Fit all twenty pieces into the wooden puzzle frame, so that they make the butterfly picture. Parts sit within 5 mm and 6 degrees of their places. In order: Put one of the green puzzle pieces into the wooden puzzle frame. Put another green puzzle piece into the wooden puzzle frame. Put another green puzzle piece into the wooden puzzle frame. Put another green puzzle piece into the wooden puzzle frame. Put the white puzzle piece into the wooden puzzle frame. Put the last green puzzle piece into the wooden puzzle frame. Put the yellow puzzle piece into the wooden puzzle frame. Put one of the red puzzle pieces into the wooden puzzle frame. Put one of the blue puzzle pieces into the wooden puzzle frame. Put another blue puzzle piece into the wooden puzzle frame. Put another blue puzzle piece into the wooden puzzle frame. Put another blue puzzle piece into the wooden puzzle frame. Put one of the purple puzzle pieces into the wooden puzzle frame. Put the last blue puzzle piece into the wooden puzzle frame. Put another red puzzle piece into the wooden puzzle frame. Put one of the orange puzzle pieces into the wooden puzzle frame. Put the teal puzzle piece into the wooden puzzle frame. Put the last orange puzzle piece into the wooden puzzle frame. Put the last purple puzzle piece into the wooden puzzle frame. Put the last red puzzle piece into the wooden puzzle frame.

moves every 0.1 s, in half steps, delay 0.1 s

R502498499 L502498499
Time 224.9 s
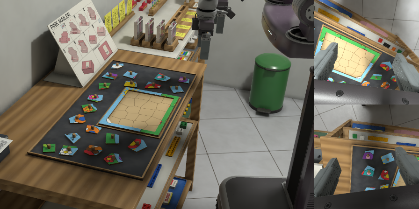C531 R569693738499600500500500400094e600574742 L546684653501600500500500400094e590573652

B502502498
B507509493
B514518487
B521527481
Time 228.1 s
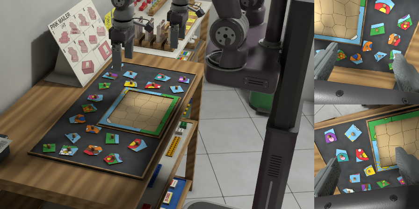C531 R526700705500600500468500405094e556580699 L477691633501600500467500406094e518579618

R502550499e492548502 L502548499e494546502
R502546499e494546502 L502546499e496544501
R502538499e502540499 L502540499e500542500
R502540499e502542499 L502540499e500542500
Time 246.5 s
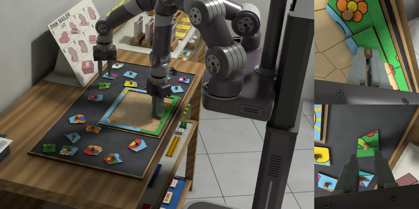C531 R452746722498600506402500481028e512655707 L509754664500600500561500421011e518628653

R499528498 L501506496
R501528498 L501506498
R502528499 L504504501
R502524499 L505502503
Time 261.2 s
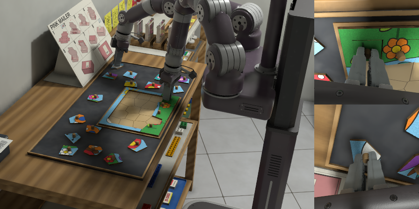C531 R461756771480598495527500404010e524670738 L519756693491599505450500413011e534634666

R503490497
R503478497
R501464498
R503456497
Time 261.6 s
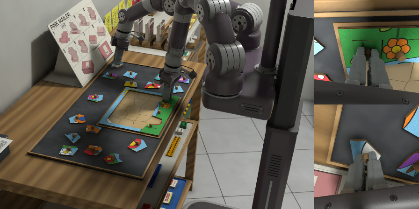C531 R461752771480598495527500404010e524666738 L519756693491599505450500413011e534634666

R503464497
R501480498
hold
hold
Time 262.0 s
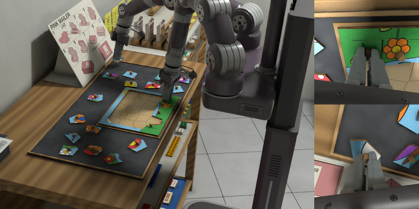C531 R461748771480598495527500404010e525662738 L519756693491599505450500413011e534634666

hold
hold
R503496497
hold
R503496497
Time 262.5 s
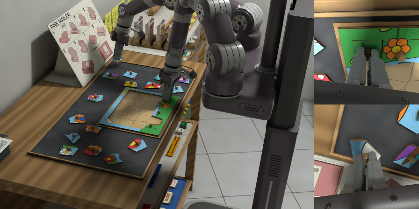C531 R462748771480598495527500404010e525662738 L519756693491599505450500413011e534634666

hold
hold
hold
L501498498500500500510
hold
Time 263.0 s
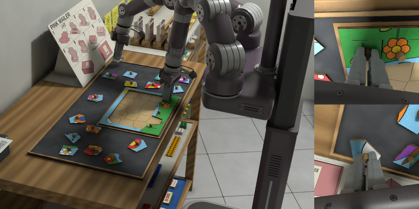C531 R462748771480598495527500404010e525661738 L519756693491599505450500413012e534634666

hold
L501500498
R503496481500508500500 L501490498
R504496449500522500500 L501470498
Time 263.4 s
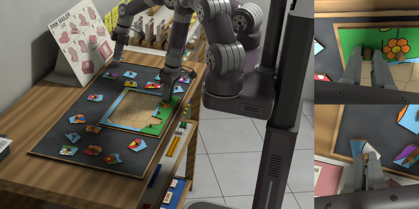C531 R462748770480598495525500403010e524660737 L520755693491599505450500413021e534633665

R507494442500524500500 L501466498
R505494467500512500500 L501480498
L502494499
hold
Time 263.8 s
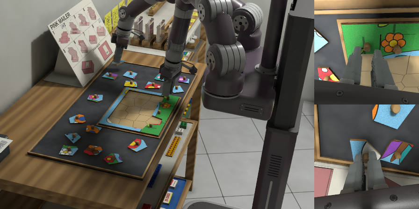C531 R462747762479598497514500401010e524653733 L520751693491599505450500413021e535630664

R502498477500510500500 L496498485500504500508
R507494428500532500500 L484494457499510498500
R511490389502550499500 L470490429499516498500
R511490376502556499500 L460488407499522498500
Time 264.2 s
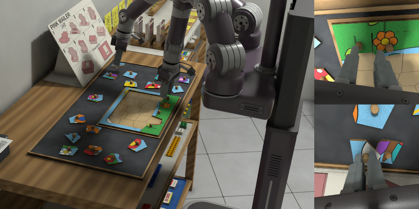C531 R463747749479598502493501400010e522645725 L516750686492600506444500417029e531627660

R510494379499554498500 L455490396498524499500
R510496381498556499500 L453490397498524499500
R511496383498556499500 L453490399496524499500
R510498381498556501500 L453488397496526499500e450486431
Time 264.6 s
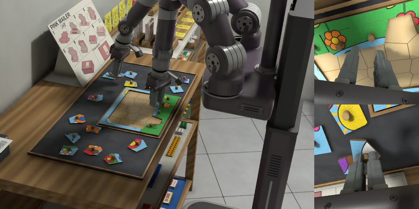C531 R464746723481598510453500412010e520638707 L505748664495600506430501428029e518622649

R510500381500556500500 L452488395496526499500e458490424
R509498381500556500500 L452490395495524497500
R509500383500556500500 L450492396497524497500e431490432
R507502384498556499500 L450494396496526499500
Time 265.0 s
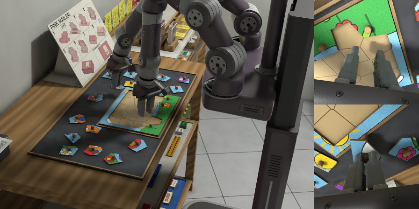C531 R465746697487598517421500438010e519638689 L495746642498600505418501443029e504619634

R509504383498556501500 L451494397496526499500
R511504383500556500500 L450494396494524500500
R510504385500556500500 L450496396494524500500e575532398
R510506387498554501500 L450496396496526499500
